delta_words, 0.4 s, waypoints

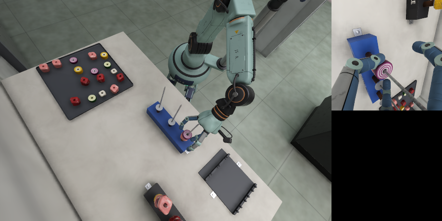R 203 598 161, -42 82 -38, -89 -45 0, 70, tips 0 -12 147, 50 29 147, -51 29 147. Base. Camera 743, 15 90 42, 99 -16 0

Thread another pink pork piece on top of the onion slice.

R right 30 up 43 away 28 tipaway 0t500500500i500500500m500500500 B500500500
